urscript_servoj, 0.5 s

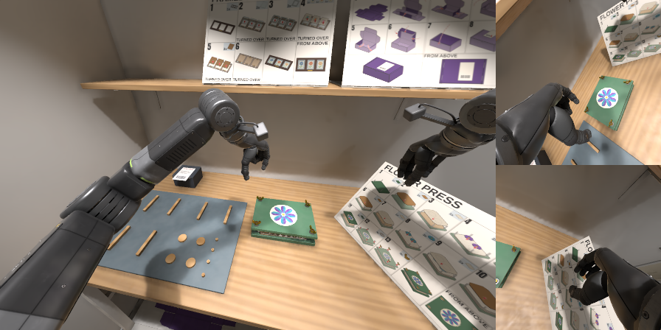R joints 86 69 -50 98 69 -103 47, 467 -434 319, -8 10 -99, 89 -44 -12, 29, tips 15 27 124, 21 70 125, 4 70 125, -12 71 122, -28 73 109. L joints 88 15 -55 87 68 -89 20, 518 -25 308, 0 0 -100, -71 70 0, 40, tips 15 -9 124, 15 -84 125, 6 -44 74, -10 -40 66, -21 -39 60. Torso joints 294. Base. Head 0 30. Camera 103 -2 587, 85 0 -53, 0 -100 0
servoj([1.5088, 1.1993, -0.8732, 1.7079, 1.2037, -1.7989, 0.8180]) # right
rq_move(179) # right
set_thumb([0.015, 0.027, 0.124]) # right
set_index([0.021, 0.070, 0.125]) # right
set_middle([0.004, 0.070, 0.125]) # right
set_ring([-0.012, 0.071, 0.122]) # right
set_little([-0.028, 0.073, 0.109]) # right
servoj([1.5289, 0.2556, -0.9581, 1.5193, 1.1937, -1.5548, 0.3497]) # left
rq_move(149) # left
set_thumb([0.015, -0.009, 0.124]) # left
set_index([0.015, -0.084, 0.125]) # left
set_middle([0.006, -0.044, 0.074]) # left
set_ring([-0.010, -0.040, 0.066]) # left
set_little([-0.021, -0.039, 0.060]) # left
set_torso([0.294])
set_base([0.000, 0.000, 0.0000])
set_head([0.0012, 0.5165])

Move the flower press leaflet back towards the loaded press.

servoj([1.5648, 1.2075, -0.9267, 1.5128, 1.0696, -1.8996, 0.9309]) # right
rq_move(171) # right
set_thumb([0.015, 0.024, 0.124]) # right
set_index([0.021, 0.071, 0.125]) # right
servoj([1.5258, 0.2567, -0.9591, 1.5202, 1.1927, -1.5529, 0.3492]) # left
set_index([0.015, -0.083, 0.125]) # left
set_middle([0.006, -0.043, 0.074]) # left
set_little([-0.022, -0.039, 0.060]) # left
set_torso([0.296])
set_base([0.000, 0.000, -0.0003])
